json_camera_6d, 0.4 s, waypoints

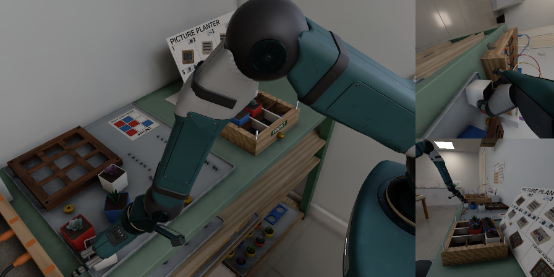R -221 237 765, -29 25 92, -78 49 -38, 69, tips 17 42 122, 27 143 97, 3 109 125. Base. Camera 730, -1 -76 -65
{"arm": {"position": [-0.221, 0.237, 0.765], "rotation": [0.550, 0.833, -0.056, -0.785, 0.493, -0.376], "gripper": 0.069, "thumb": [0.017, 0.042, 0.122], "index": [0.027, 0.143, 0.097], "middle": [0.003, 0.109, 0.125]}, "base": [0.000, 0.000, 0.000]}

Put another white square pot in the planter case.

{"arm": {"position": [-0.220, 0.176, 0.715], "rotation": [0.527, 0.837, -0.147, -0.819, 0.454, -0.350], "gripper": 0.054, "thumb": [0.017, 0.048, 0.120], "index": [0.027, 0.144, 0.097], "middle": [0.004, 0.102, 0.126]}, "base": [0.000, 0.000, 0.000]}
